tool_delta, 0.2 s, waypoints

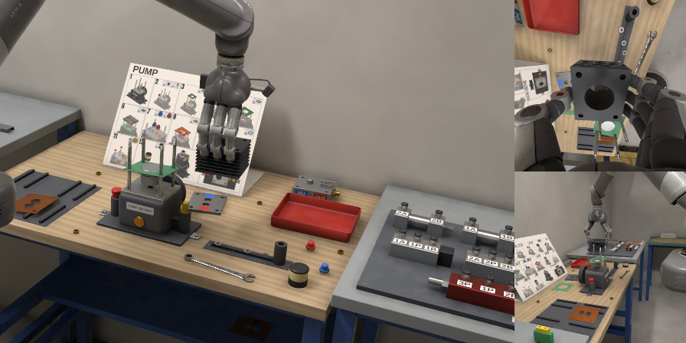R -22 586 1541, 0 100 0, -24 0 -97, 84, tips 0 -56 176, 30 52 178, 0 52 178, -30 51 178. Base. Camera 1596, 4 39 92, 100 -9 0

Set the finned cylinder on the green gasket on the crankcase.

R471506444500499502485t500532495i500482498m500482498r500481498 B500500500
